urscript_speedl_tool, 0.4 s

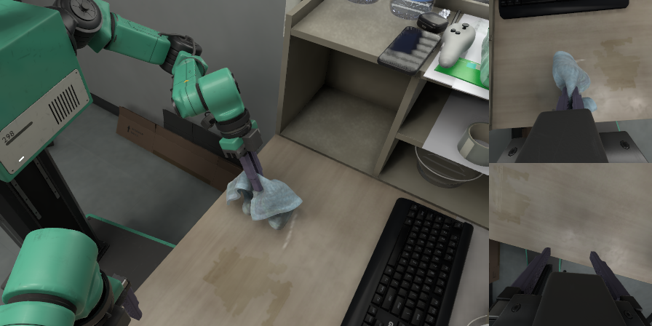R -176 556 155, 0 100 0, -37 0 -93, 80. L 34 634 503, 34 90 -26, -55 -3 -84, 6. Camera 739, 0 75 66, 100 0 0

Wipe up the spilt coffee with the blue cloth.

speedl(in_tool([0.000, 0.000, 0.000, 0.00, 0.00, 0.00]), a=5) # right
rq_move(0) # right
speedl(in_tool([0.000, 0.000, 0.000, 0.00, 0.00, 0.00]), a=5) # left
rq_move(237) # left
